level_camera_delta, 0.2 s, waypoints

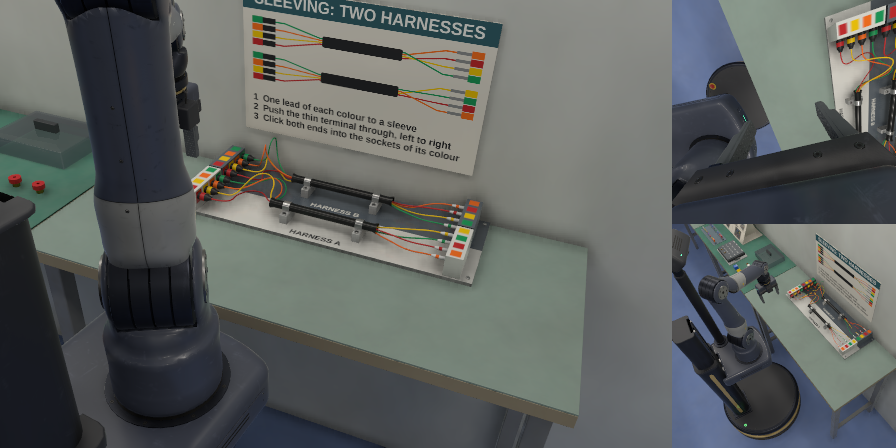R -228 484 880, 2 100 7, 35 -7 93, 88. Base. Camera 691, 3 55 83, 100 -6 0

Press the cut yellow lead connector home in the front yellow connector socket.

R496489472494499502522 B500500500
